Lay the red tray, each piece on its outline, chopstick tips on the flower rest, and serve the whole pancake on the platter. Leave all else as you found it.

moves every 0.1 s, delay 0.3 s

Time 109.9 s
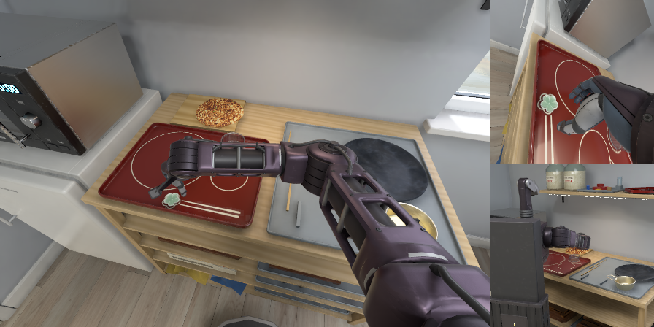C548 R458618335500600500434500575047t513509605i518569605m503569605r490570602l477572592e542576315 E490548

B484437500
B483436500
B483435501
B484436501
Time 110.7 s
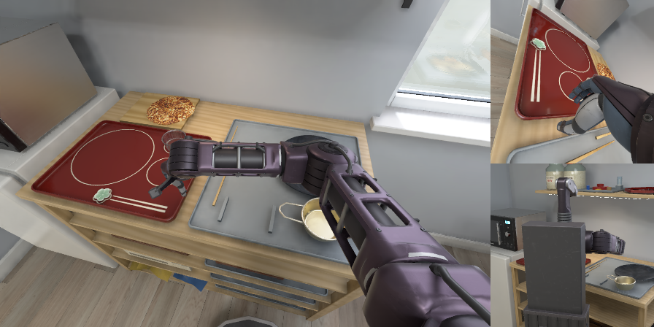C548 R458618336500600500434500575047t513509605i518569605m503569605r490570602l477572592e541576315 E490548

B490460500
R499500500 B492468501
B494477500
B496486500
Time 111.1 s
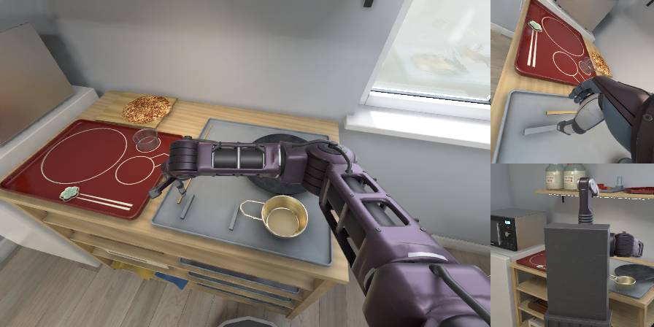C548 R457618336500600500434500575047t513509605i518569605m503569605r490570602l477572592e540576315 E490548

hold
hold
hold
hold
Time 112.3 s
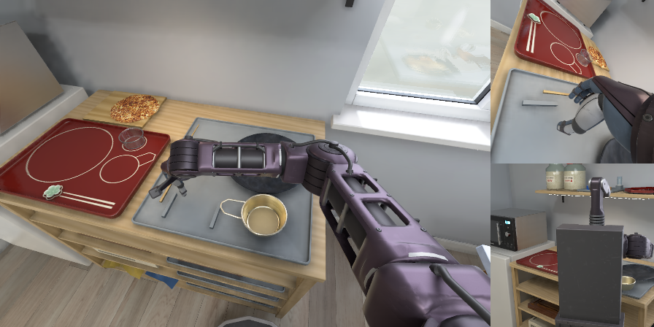C548 R458618336500600500434500575047t513510605i518569605m503569605r490570602l477572592e542576315 E490548

R537496490502483502500t500504500l500497500
R539496490502482502500t501511498i500495499l500495500
R539496490502482502500t500502500i500499500l500497500
R539497490502482502500
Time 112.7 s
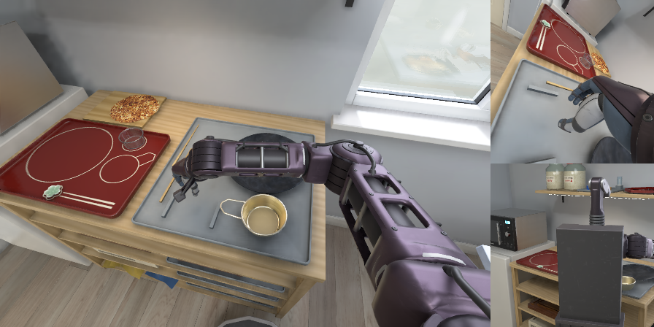C548 R468617333498600502423497564036t513514605i517563605m504563605r490564602l477567592e554576314 E490548

R539498490501482502500e544484483
R539499490501482502500
R539500490501481502500
R539500490501481503500
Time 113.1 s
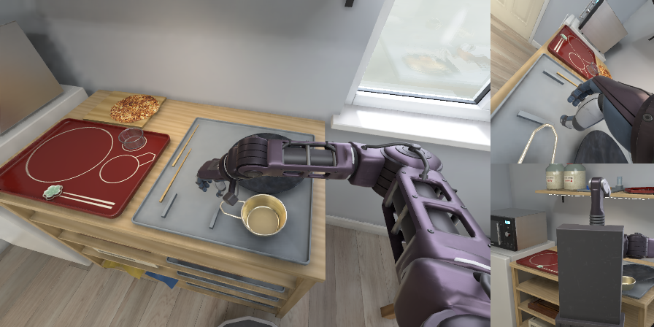C548 R486616329493600505408492539029t513519605i517560605m504561605r490561602l477563592e579571307 E490548

R539500491501482503500
R539500491501482502500
R539501490500482502500
R538502490500482503500
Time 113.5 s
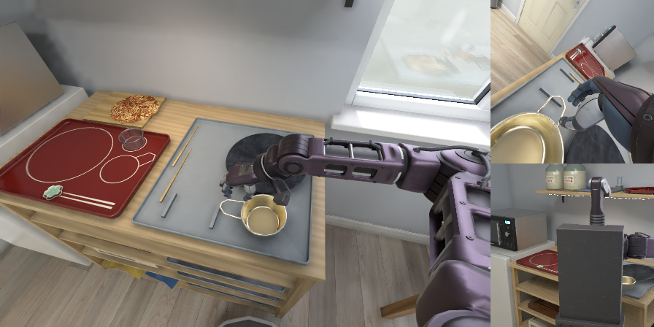C548 R500616325489599504402488517030t513518605i517561605m504561605r490561602l477563592e590567300 E490548

R535502491500482503500
R532502492500484503500
R525502494500487502500
R517502495500491501500
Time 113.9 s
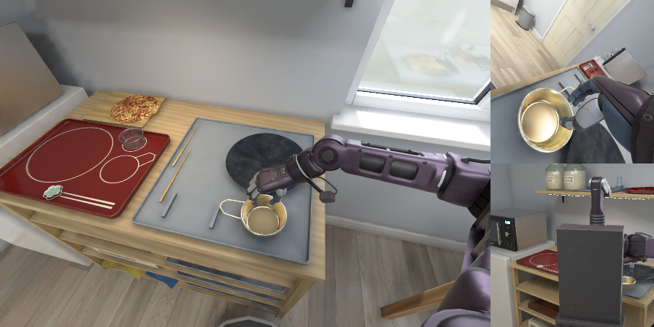C548 R517616322484599502402484492030t513518605i517561605m504561605r490561602l477563592e601565290 E490548

R509501497
hold
hold
hold
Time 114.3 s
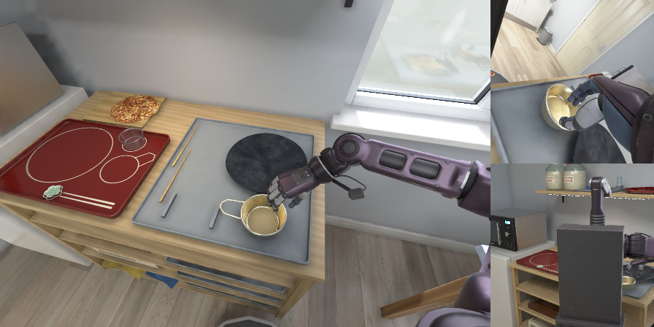C548 R528617319480598498406481474030t513518605i517561605m504561605r490561602l477563592e604565285 E490548

hold
hold
R499500500
hold
hold
R499499500
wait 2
R498509499
R497518498
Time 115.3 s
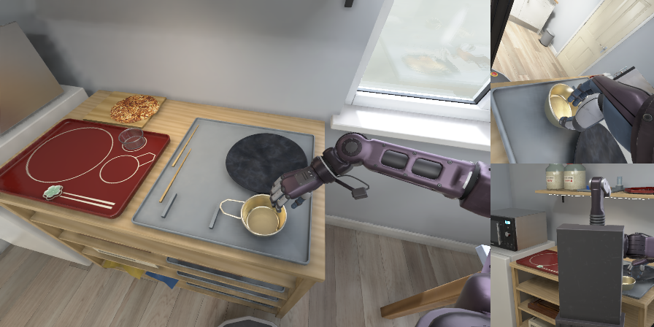C548 R529617319481598498406481473030t513518605i517561605m504561605r490561602l477563592e605565284 E490548

R497524498
R497526498
R498524499
R498518499
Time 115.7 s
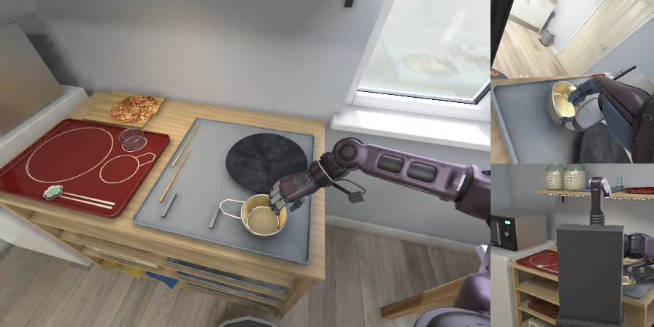C548 R528622319481598498406481473030t513518605i517561605m504561605r490561602l477563592e604566285 E490548

R498509499e498500503
R499503499e500498501
hold
hold
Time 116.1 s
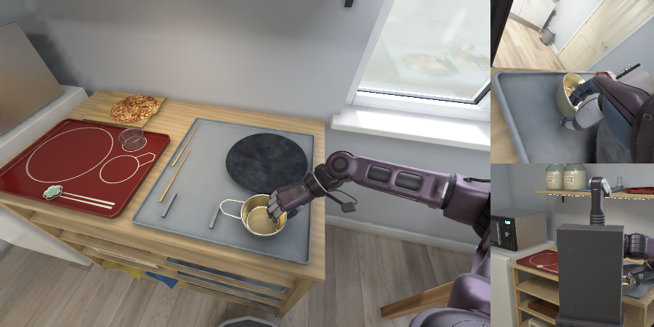C548 R528631318481598498406481473030t513518605i517561605m504561605r490561602l477563592e602570286 E490548

hold
Rt500506500i500495500m500495500r500494500l500496500
hold
Rt500506500i500495500m500495500r500494500l500496500
Rt500505500i500495500m500495500r500494500l500495500
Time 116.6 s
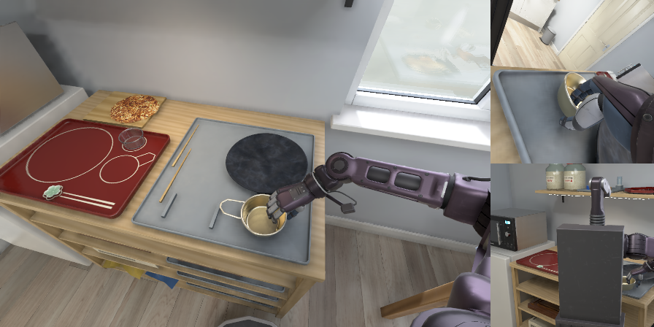C548 R528631318481598498406481473030t513518605i517560605m504561605r490561602l477563592e602570286 E490548

Rt500505500i500495500m500495500r500494500l500495500
Rt500505500i500495500m500495500r500494500l500494500
Rt500506500i500495500m500495500r500494500l500494500
Rt500506500i500495500m500495500r500494500l500494500
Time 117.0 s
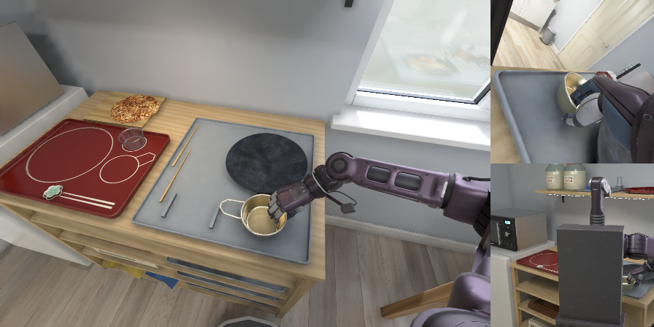C548 R528631318481598498406481473017t513525605i517554605m504554605r490553603l477557592e602570286 E490548

Rt500506500i500494500m500495500r500494500l500494500
Rt500506500i500494500m500495500r500495499l500494500
R499494499t500501499i500499499m500495500l500495499
R499485499t500508497i500495498m500499499r500497500l501494499
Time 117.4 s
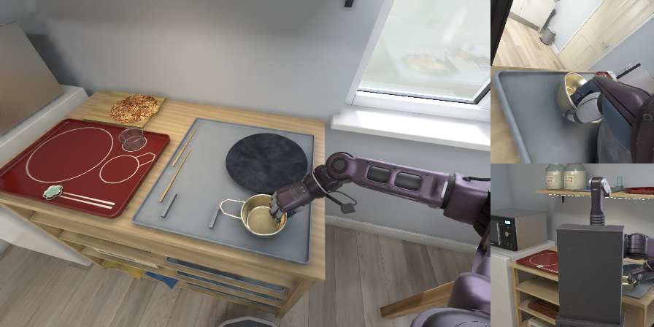C548 R528631318481598498406481473004t513531605i517548606m504548605r490546603l476550592e602570286 E490548

R499475500t501519492i500490496m500498498r500497500
R499467500t503528486i499484493m500496496l501499500
R499467499t501523490i499486494m500497498
R499473499t501522490i499484494r501496498l500499500
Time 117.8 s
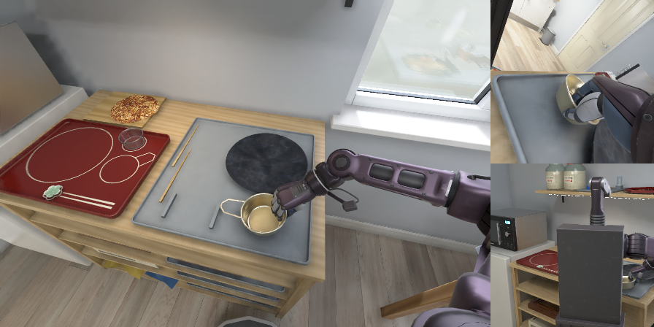C548 R528627318481598498406481473000t513533605i517547606m504544605r489542602l476544592e603569286 E490548

R499483499t501523489i500483493m500497499r501495498
R499492500t501526486i499481491m500496498
Rt500528485
Rr501497498l499498499
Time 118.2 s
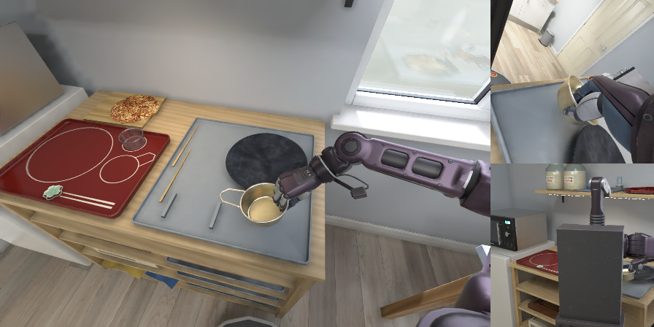C548 R528615318481598498406481473000t515535604i518547606m504543603r489541603l477544592e605564285 E490548

Rt499528485
hold
Ri499481491r501496498 B500503499
B501508498
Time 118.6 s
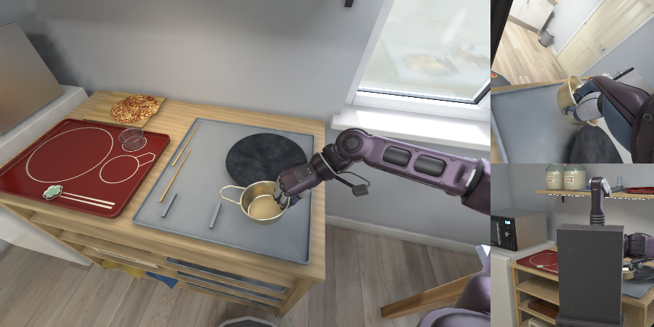C548 R528614319481598498406481473000t516535604i518547606m503542603r490540602l477542592e605564285 E490548

B501514496
B501519495
Rt498526486i500480491l501499500 B501524494
B502529492
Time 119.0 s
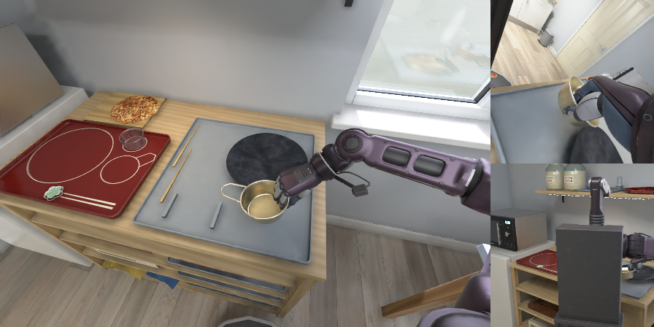C548 R527614319481598498406481473000t515536604i516547606m503542603r490539602l477542591e605564285 E490548

B503534490
Rt496520491i499484493m500499500r500498499 B503540489
Rt495519491l499500500 B503544489
B503548488
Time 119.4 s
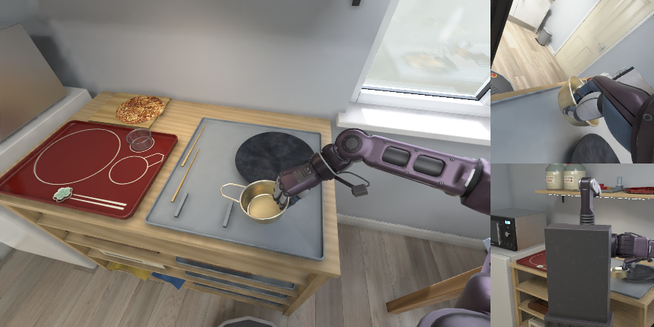C548 R527614319481598498406481473000t515536604i517547606m503542603r490540602l477542591e606564285 E490548

Ri503484493 B504552486
B505556484
B505559484
B505562483
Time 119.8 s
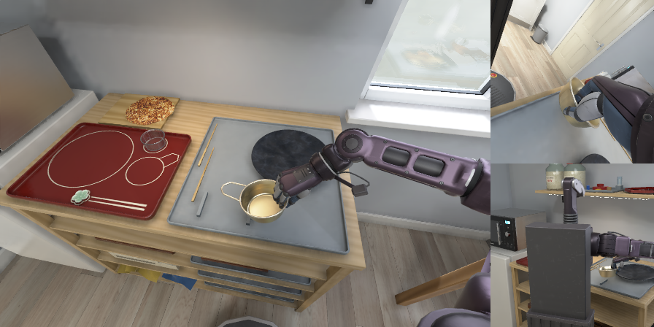C548 R527614318481598498406481473000t514536604i513547606m503543604r489540602l477542592e607564286 E490548

Rt496518492m501498499l501499500 B505566482
B505568482
B505569482
B506570481
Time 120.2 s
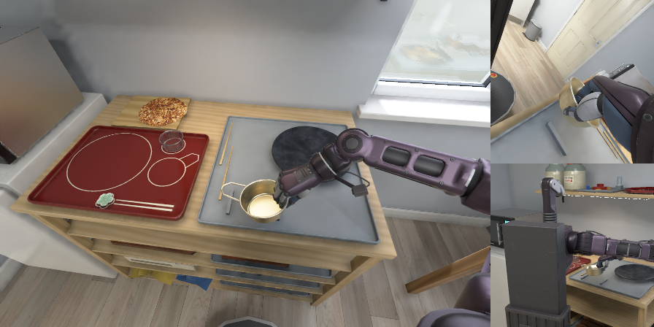C548 R527614319481598498406481473000t514536604i513547606m503543604r489540602l477542592e607564286 E490548

B506572480
B506573480
Rt495519491i503483493r500499499l499500500 B506574480
B506574480
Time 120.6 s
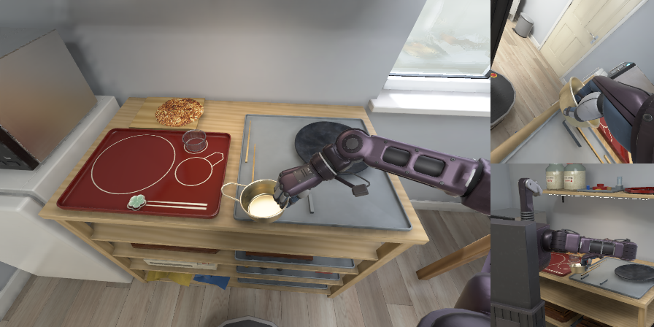C548 R528614319481598498406481473000t513535605i514547605m504543604r489540602l477541592e605564285 E490548

B506573480
B506572480
B505570481
Ri502484493r501498499 B505569482
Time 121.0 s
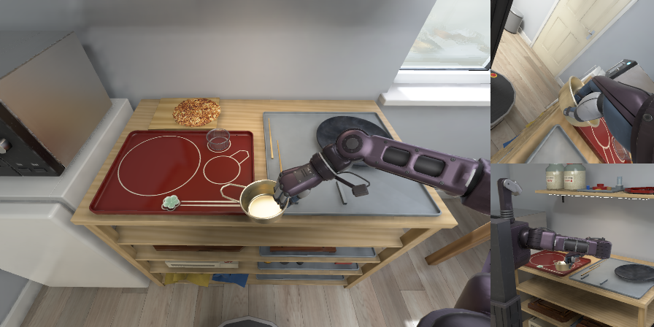C548 R528614319481598498406481473000t513535605i515547606m504543604r489541602l477542592e605564285 E490548

B505567482
B505564483
Rt493521490i498490496m500499499l498499499 B505561483
Ri497494498r500498499 B505558484
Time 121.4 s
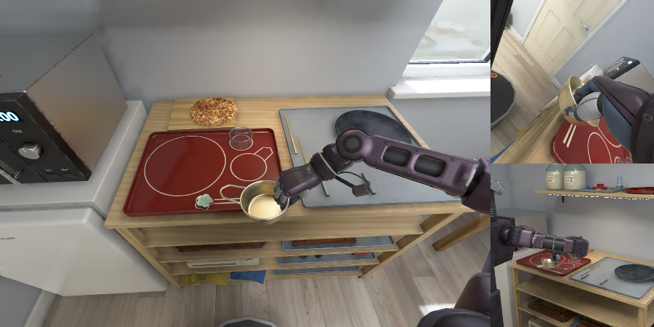C548 R528614319481598498406481473000t514534605i518547606m504543604r489541602l477542592e608564286 E490548

B504554485
Ri498491496l499498500 B504550487
Rt494520491i498488495 B503547487
B503542488
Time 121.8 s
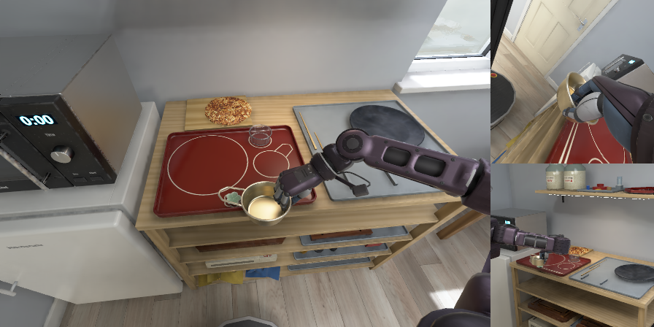C548 R528614319481598498406481473000t514534605i519546606m504542603r489541602l477543592e608564285 E490548

B503537490
Ri500487495l500498499 B502532492
B502528493
B502522494
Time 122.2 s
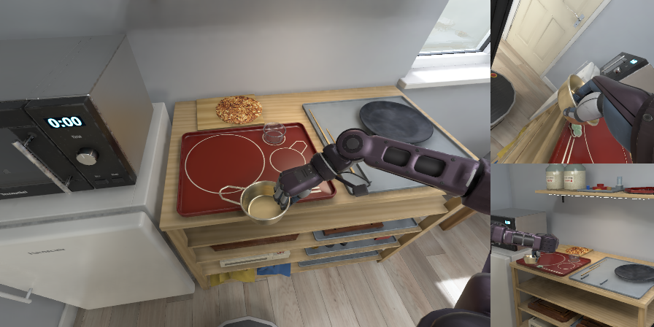C548 R528614319481598498406481473000t513534605i517547606m504543604r489541602l476542592e607564285 E490548

B501516495
Rt494521490i498489495l501498499 B500511497
B500506499
hold
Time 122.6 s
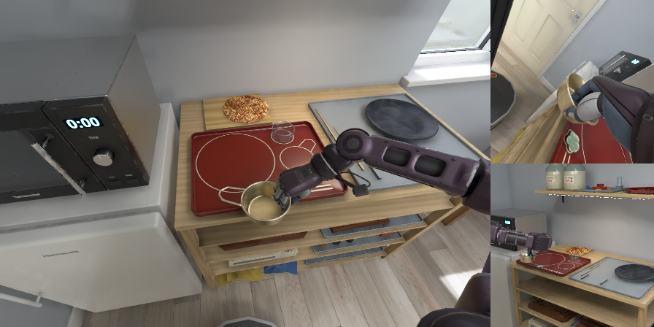C548 R528614319481598498406481473000t513533605i519546606m504543603r489541602l477543592e606564285 E490548

Rt495522490i498487495r501497499
hold
hold
R499499500500501500500t495520491m500499500
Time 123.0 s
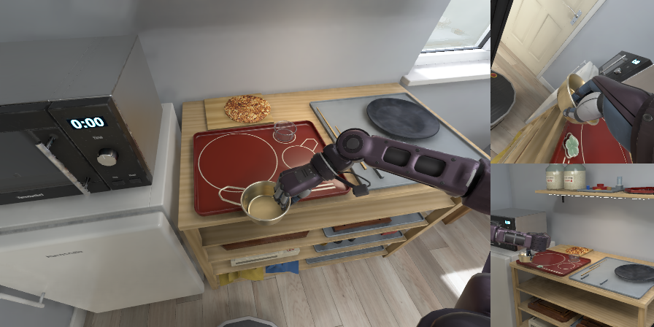C548 R528614319481598498406481473000t513534605i518546606m504543603r489541602l477543592e605564285 E490548

R500499503500504500500
R502499506500508500500
R503499510500513500500
R504499513500517500500
